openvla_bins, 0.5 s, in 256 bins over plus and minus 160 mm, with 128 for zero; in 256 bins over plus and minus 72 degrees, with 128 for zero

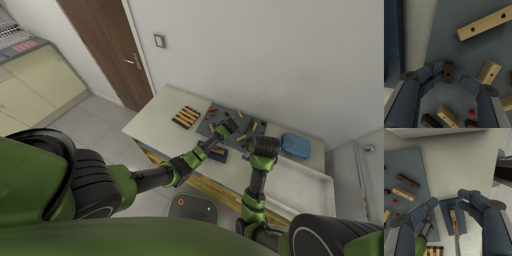R 295 133 683, 0 54 84, -46 75 -49, 34, tips 0 -26 146, 12 25 147, -12 25 147. L 211 51 887, 0 54 84, 24 -82 53, 11, tips 0 15 145, 12 -13 147, -12 -13 147. Base. Camera 800, 0 -54 -84

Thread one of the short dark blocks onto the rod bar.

128 128 128 128 128 128 70 128 128 128 128 128 128 128 128 128 127 118 112 128 128 128 0 128 128 128 128 128 128 128 128 128 128 128 128
